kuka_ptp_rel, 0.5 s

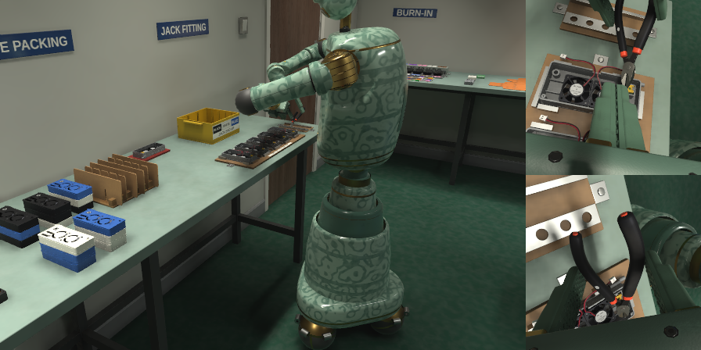R joints 94 71 -107 118 -109 108 119, 293 -316 91, -52 11 -85, -80 29 52, 56. L joints 78 6 -95 98 -108 43 -30, 334 -199 106, -20 -75 -64, -97 26 0, 0. Torso joints 302. Base. Camera -22 1648 607, 22 -90 -38, -97 -24 0

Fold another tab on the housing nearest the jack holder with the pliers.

R: PTP_REL {A1 -0.03, A2 -0.09, A3 -0.01, A4 -0.17, A5 0.02, A6 -0.01, A7 -0.08}
R: GRIP(46.9)
L: PTP_REL {A1 -2.49, A2 -4.57, A3 -1.26, A4 -5.26, A5 -1.32, A6 -1.50, A7 -0.04}
L: GRIP(5.0)
